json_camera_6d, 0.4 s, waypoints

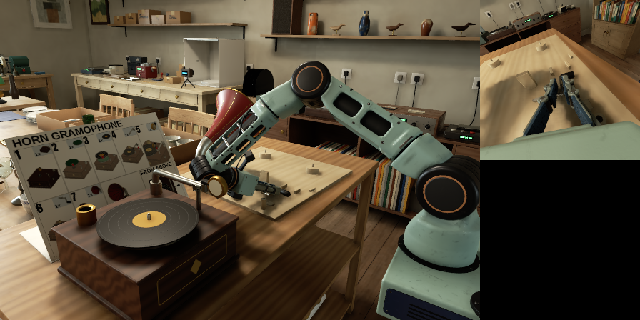R 103 92 1103, 70 22 68, 62 27 -73, 15. Base. Camera 1291, 2 -94 -33
{"arm": {"position": [0.103, 0.092, 1.103], "rotation": [0.345, -0.937, -0.055, 0.623, 0.273, -0.733], "gripper": 0.015}, "base": [0.000, 0.000, 0.000]}

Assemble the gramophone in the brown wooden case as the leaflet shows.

{"arm": {"position": [0.108, 0.095, 1.109], "rotation": [0.338, -0.939, -0.065, 0.623, 0.276, -0.732], "gripper": 0.015}, "base": [0.000, 0.000, 0.000]}
